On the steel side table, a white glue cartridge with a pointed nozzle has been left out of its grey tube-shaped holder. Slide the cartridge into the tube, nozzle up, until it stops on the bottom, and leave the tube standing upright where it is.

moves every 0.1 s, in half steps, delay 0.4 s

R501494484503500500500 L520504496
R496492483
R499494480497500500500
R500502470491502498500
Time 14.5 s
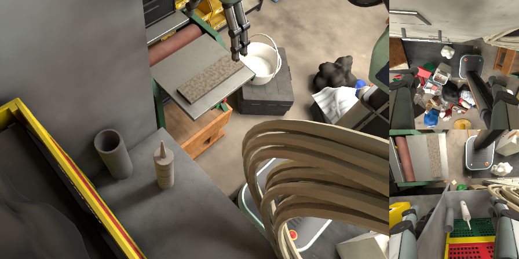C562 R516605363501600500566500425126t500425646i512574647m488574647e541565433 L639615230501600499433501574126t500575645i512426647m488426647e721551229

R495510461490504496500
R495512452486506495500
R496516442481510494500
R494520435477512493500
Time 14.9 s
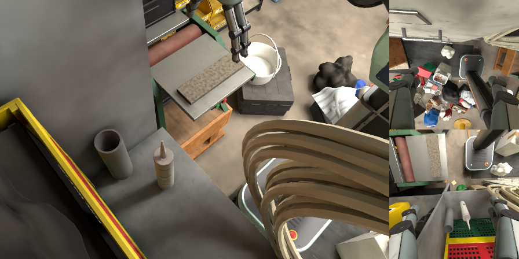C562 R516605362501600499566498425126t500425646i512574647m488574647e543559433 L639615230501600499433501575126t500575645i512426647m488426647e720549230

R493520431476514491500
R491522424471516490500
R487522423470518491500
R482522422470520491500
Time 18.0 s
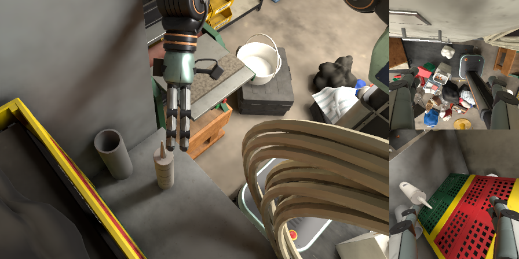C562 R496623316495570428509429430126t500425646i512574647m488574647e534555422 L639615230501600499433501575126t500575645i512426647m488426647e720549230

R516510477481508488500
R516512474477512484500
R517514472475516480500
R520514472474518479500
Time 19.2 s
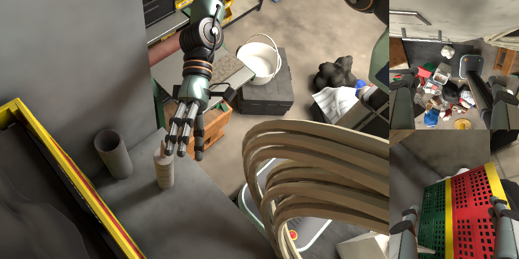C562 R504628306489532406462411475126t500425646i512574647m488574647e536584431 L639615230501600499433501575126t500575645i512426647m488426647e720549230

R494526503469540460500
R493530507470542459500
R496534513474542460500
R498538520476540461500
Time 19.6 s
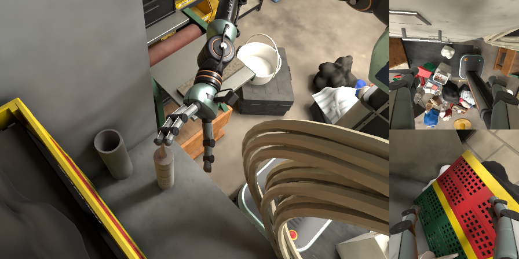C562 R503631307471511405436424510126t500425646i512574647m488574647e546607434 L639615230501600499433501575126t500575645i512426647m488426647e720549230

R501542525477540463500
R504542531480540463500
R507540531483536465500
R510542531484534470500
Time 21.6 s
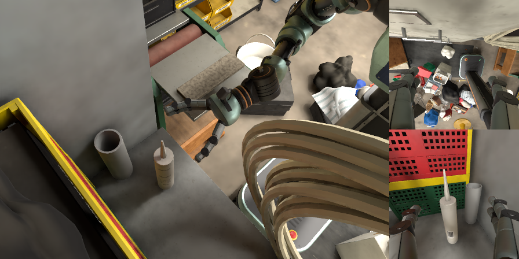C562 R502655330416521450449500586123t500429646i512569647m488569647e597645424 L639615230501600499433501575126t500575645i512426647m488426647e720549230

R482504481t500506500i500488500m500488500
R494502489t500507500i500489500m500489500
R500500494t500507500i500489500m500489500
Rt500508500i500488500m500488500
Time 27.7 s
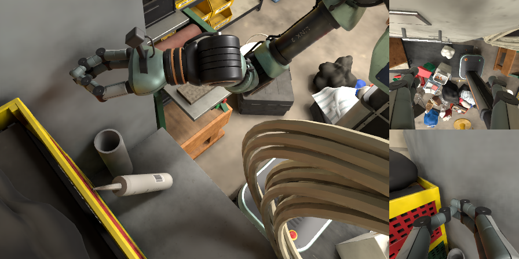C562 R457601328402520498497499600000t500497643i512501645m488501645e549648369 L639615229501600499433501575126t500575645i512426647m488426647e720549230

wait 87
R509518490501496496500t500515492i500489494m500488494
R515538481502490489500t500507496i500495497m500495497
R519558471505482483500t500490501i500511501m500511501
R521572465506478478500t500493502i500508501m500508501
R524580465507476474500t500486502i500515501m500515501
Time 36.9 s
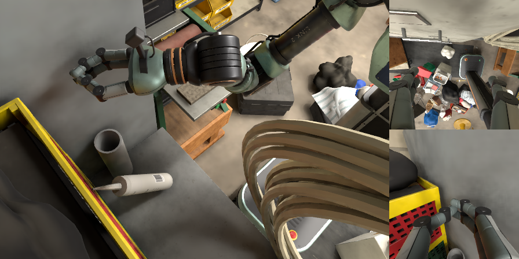C562 R457601328402520497497499600000t500497643i512501645m488501645e548648369 L639615230501600499433501575126t500575645i512426647m488426647e720549230

R524582462507474474500t500482502i500518501m500518501
R522584461507474474500
R524584459507474474500t500490500i500510500
R524582462507476474500
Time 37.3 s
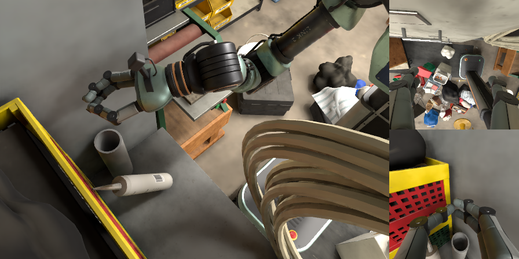C562 R461615322407534485483496598000t500491645i512508646m488508646e551650372 L639615230501600499433501575126t500575645i512426647m488426647e720549230

R524582462506476476500m500502500
R521578465507476477500
R518570468506478478500
R516554474505484483500
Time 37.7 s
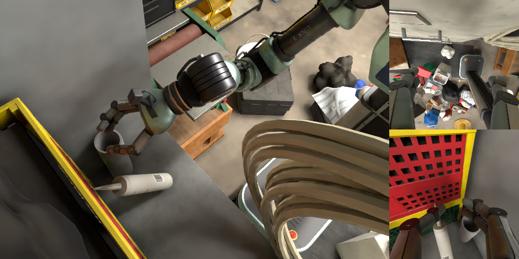C562 R465634314420553471464496593032t500475646i512524647m488524647e554651376 L639615230501600499433501575126t500575645i512426647m488426647e720549230

R512538481502488489500
R509520490
R507508495501498499500
hold
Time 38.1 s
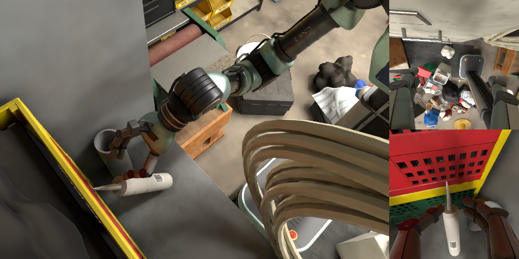C562 R469650307435567463449499586034t500474646i512525646m488525647e555652376 L639615230501600499433501575126t500575645i512426647m488426647e720549230

hold
hold
R494510492500498500500
R484520485501498499500
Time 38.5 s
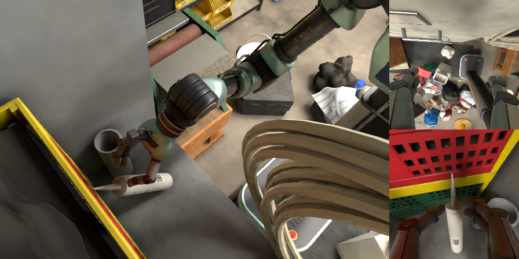C562 R470654305440569461446500584034t500474646i512525646m488525647e556652375 L639615230501600499433501575126t500575645i512426647m488426647e720549230

R479528481
R478530480501498499500
R479526481
R484520485
R492514490
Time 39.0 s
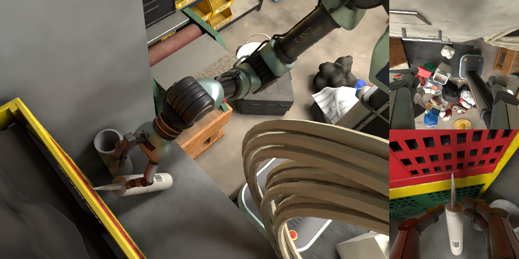C562 R468656303440570461445500583034t500474646i512525646m488525647e555652374 L639615230501600499433501575126t500575645i512426647m488426647e720549230

R498508496
R501502496
R503500497
hold
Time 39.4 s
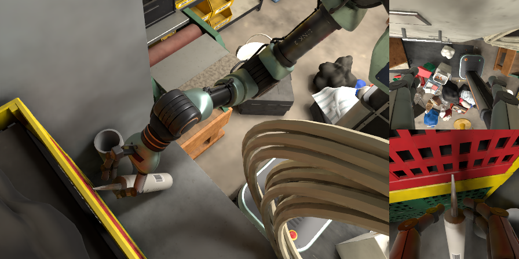C562 R463662300442571461444500583034t500474646i512525646m488525647e554651370 L639615229501600499433501575126t500575645i512426647m488426647e720549230

hold
hold
R506498500t500505500i500496500m500496500
Ri500495500m500495500
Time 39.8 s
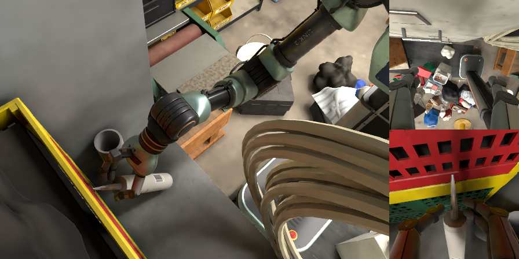C562 R462663299441571461444500583034t500474646i512525646m488525647e554651369 L639615230501600499433501575126t500575645i512426647m488426647e720549230

Rt500505500m500495500
Rt500505500i500495500m500495500
Rt500505500i500495500m500495500
Rt500505500i500495500m500495500
Rt500505500i500495500m500495500
Rt500505500i500495500m500495500
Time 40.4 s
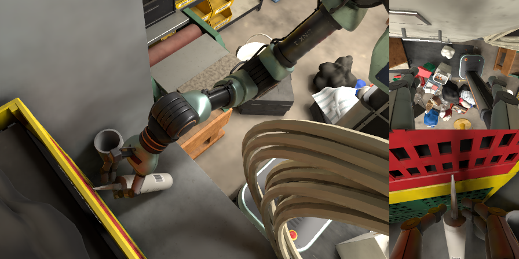C562 R462662299441571461444500583025t500478646i512521646m488521647e554651369 L639615230501600499433501575126t500575645i512426647m488426647e720549230

Rt500505500i500495500m500495500
Rt500501500i500495500m500497500
Rt500502499i500499499m500498499
Rt500511495i500493497m500491496
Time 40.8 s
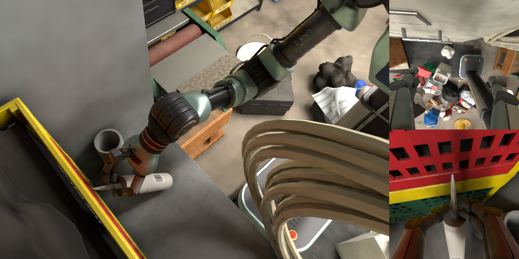C562 R462662299441571461444500583014t500484646i512516647m488516647e554651369 L639615230501600499433501575126t500575645i512426647m488426647e720549230

Rt500521490i500486494m500485493
Rt500526486i500481491m500480491
R504500498
Rm500480491
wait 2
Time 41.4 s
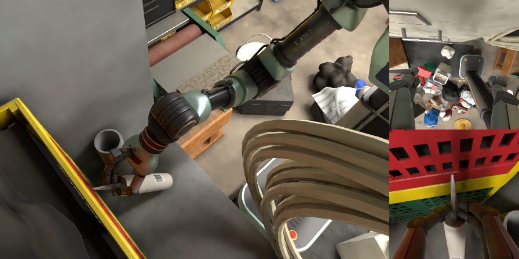C562 R462663299441571461444500583008t500487645i512512646m488513647e554651369 L639615230501600499433501575126t500575645i512426647m488426647e720549230

R507498501499500501500
R513496504496500504500
R520492510493500510500
R530488517492500515500
R542484525488500519500
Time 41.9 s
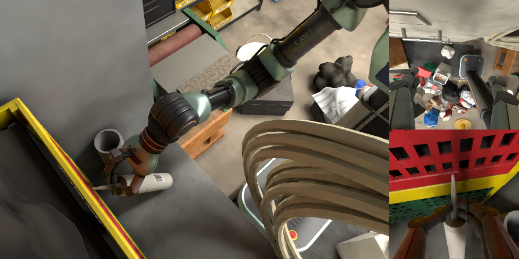C562 R462663299441571461444500583007t500488645i512512646m488513646e554651369 L639615230501600499433501575126t500575645i512426647m488426647e720549230

R552482532484500523500
R560484536481500526500
R562488535481500529500
R564492534481500529500
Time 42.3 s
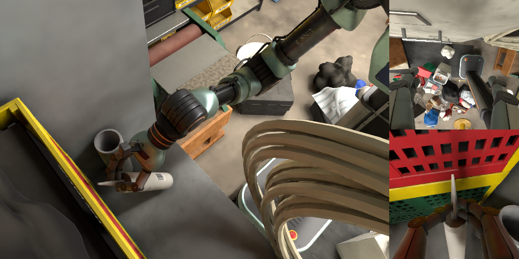C562 R466661301437565458444500583007t500488645i512512646m488513646e558653375 L639615229501600499433501575126t500575645i512426647m488426647e720549230

R562496533483500528500
R558496531483500525500
R552496526485498522500
R542492517488498519500
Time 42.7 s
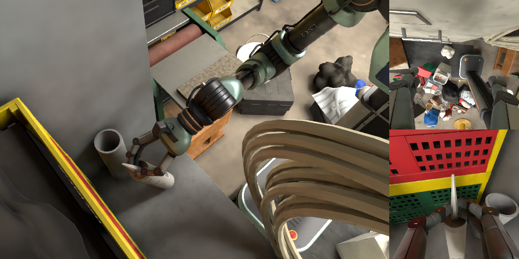C562 R477657309426546451445500583007t500488645i512512646m488513646e571656393 L639615230501600499433501575126t500575645i512426647m488426647e720549230

R532490510492500515500
R521490503495500509500
R513494498
R506496497
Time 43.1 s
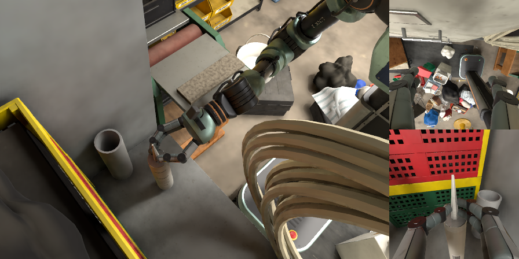C562 R488655317419525446444500583007t500488645i512512646m488513647e585654408 L639615230501600499433501575126t500575645i512426647m488426647e720549230

hold
hold
hold
R505494494
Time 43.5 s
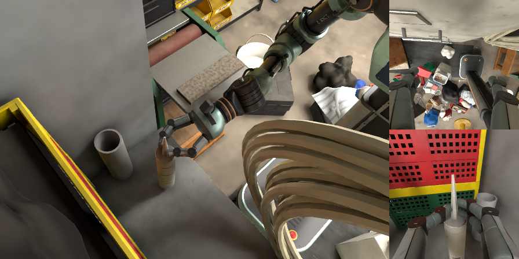C562 R493653319418517445444500583007t500488645i512512646m488513646e590653412 L639615230501600499433501575126t500575645i512426647m488426647e720549230

R505488494
R504476493
R502462491500502500500
R501442487500504500500
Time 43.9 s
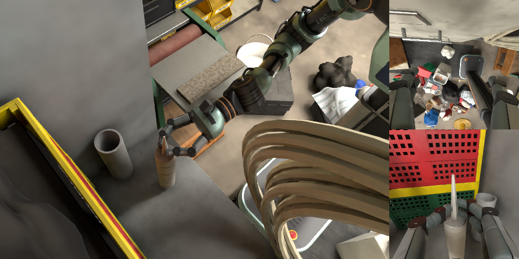C562 R492653319418517445444500583007t500488645i512512646m488513646e590653412 L639615230501600499433501575126t500575645i512426647m488426647e720549230

R499424486500504500500
R499416486500506500500
R498408485501506501500
R498402485501506501500
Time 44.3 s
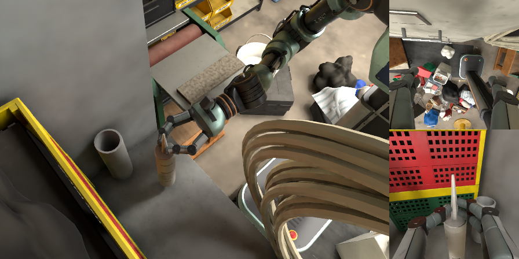C562 R492648319418517445445500583007t500488645i512512646m488513646e587652413 L639615230501600499433501575126t500575645i512426647m488426647e720549230

R495404485500508500500
R489404485500512500500
R484414488501514501500
R473422494501520501500
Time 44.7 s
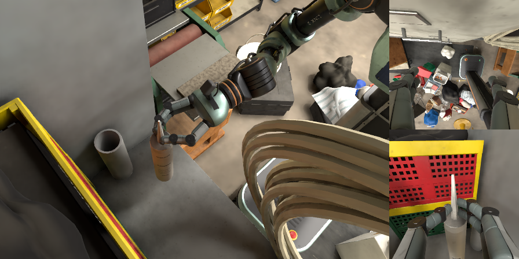C562 R491630317416517448448499585007t500488645i512512646m488513646e577653408 L639615230501600499433501575126t500575645i512426647m488426647e720549230

R460434502501526501500
R452450508499532501500t500523488i500481491
R448470512499534501500
R445482515501532501500
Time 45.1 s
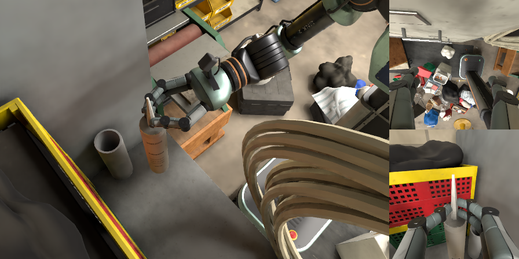C562 R487610316413518455454499589007t500488645i512512646m488513646e564654391 L639615230501600499433501575126t500575645i512426647m488426647e720549230

R446490518501530501500
R449496521499528501500
R457500517499522501500
R467502513501514501500
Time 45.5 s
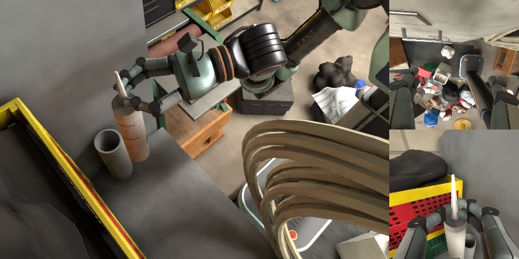C562 R475599320405518475474499597007t500488645i512512646m488513646e558653369 L639615229501600499433501575126t500575645i512426647m488426647e720549230

R473504508501508501500
R482506505
R492508503
R497508500
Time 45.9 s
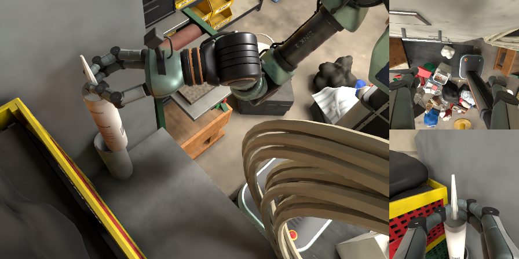C562 R463598325402518494494499600007t500488645i512512646m488513646e552650364 L639615230501600499433501575126t500575645i512426647m488426647e720549230

hold
hold
R507500495
hold
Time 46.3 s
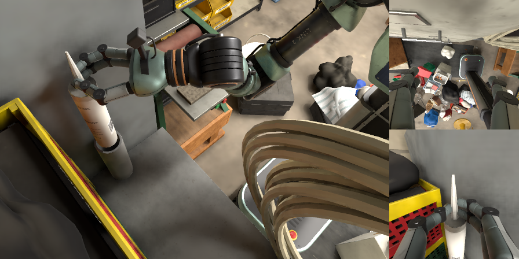C562 R457600327402518498498498600007t500488645i512512646m488513646e549648367 L639615230501600499433501575126t500575645i512426647m488426647e721549230

hold
hold
hold
hold
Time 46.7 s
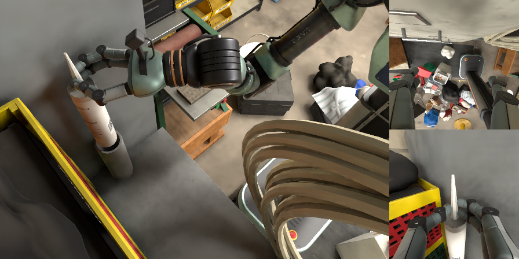C562 R457600327402518498498498600007t500488645i512512646m488513646e549648368 L639615229501600499433501575126t500575645i512426647m488426647e721549230

R507498495
hold
hold
hold
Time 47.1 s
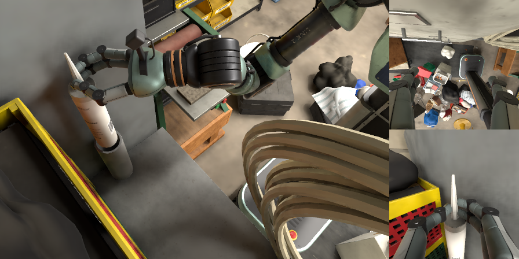C562 R457600327402518498498498600007t500488645i512512646m488513646e549648368 L639615230501600499433501575126t500575645i512426647m488426647e720549230

R505500494
hold
R505502494
R505504494
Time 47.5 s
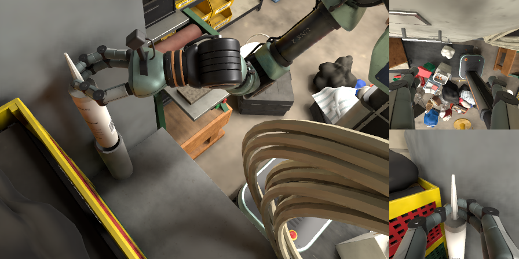C562 R457600327402518498498498600007t500488645i512512646m488513646e550648368 L639615230501600499433501575126t500575645i512426647m488426647e720549230

R504508496
R506512497
R506518497
R506524497
